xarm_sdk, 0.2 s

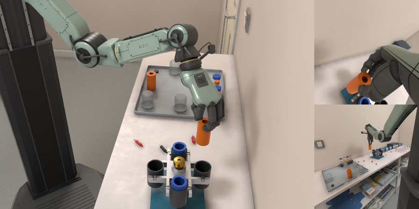R 709 334 234, -1 1 -100, 99 -13 -1, 31, tips 19 31 148, 33 82 150, 8 80 150, -14 51 67. Base. Camera 1317 -233 883, -68 44 -58, 54 84 0
arm.set_servo_cartesian([708.8, 334.5, 234.2, -179.4, -0.3, 82.4])
arm.set_gripper_position(231)
arm.move_thumb(19.0, 30.5, 148.3)
arm.move_index(32.8, 81.7, 150.1)
arm.move_middle(8.1, 80.3, 149.5)
arm.move_ring(-14.3, 51.4, 67.3)
base.move(0.0, 0.0, 0.0)

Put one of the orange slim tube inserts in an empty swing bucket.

arm.set_servo_cartesian([748.2, 304.6, 239.4, -179.9, -0.1, 80.2])
arm.set_gripper_position(124)
arm.move_thumb(25.8, 75.2, 129.4)
arm.move_index(28.0, 56.0, 141.2)
arm.move_middle(7.0, 59.5, 140.6)
